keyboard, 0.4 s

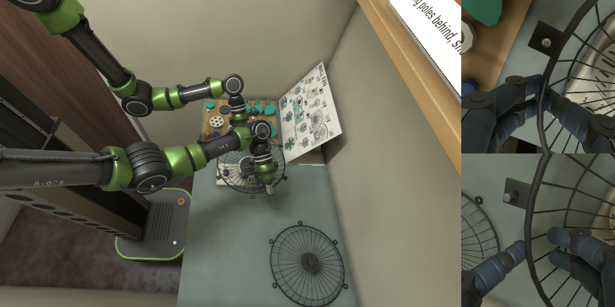R 126 728 275, 9 97 -24, -32 25 91, 15, tips 0 -16 145, 12 16 145, -12 17 146. L 37 731 523, 1 100 1, 34 1 -94, 0, tips 0 6 145, 12 -1 146, -12 0 146. Base. Camera 877, 0 86 51, 100 0 0

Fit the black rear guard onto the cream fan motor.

R> a1 z18 thumb 0 -17 3 index 0 12 2 middle 0 12 2 L> z30 thumb 0 26 3 index 0 -27 3 middle 0 -27 2
